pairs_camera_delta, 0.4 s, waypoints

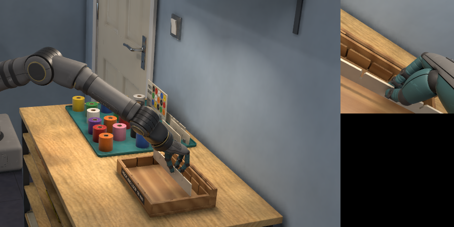R 15 161 1650, -9 83 55, 97 -7 25, 0, tips 13 31 105, 17 42 105, 3 45 105. Base. Camera 803, 7 -93 -35

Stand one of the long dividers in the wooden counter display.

position x=-1 y=+3 z=+3 rotation rx=+1.2 ry=+0.0 rz=+0.2 grip=-1 thumb thumb_x=+1 thumb_y=+5 thumb_z=-1 index index_x=+0 index_y=+1 index_z=+0 middle middle_x=+0 middle_y=-1 middle_z=-1 | base forward=+0 left=+0 turn_left=+0.0
